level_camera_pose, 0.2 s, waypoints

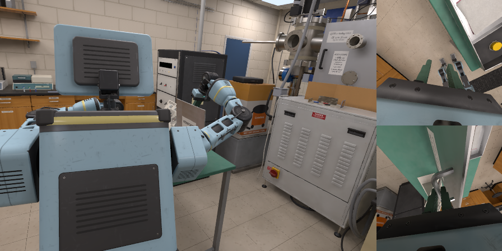R 61 281 1243, -32 89 33, -85 -12 -51, 10. L -341 464 1027, -1 100 1, 95 1 -31, 38. Base. Camera 625, 2 30 95, 100 -8 0
R515570561468589533415488449010 L415616507499600501595501469038 B500500500

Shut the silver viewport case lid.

R493573548471590533414491449007
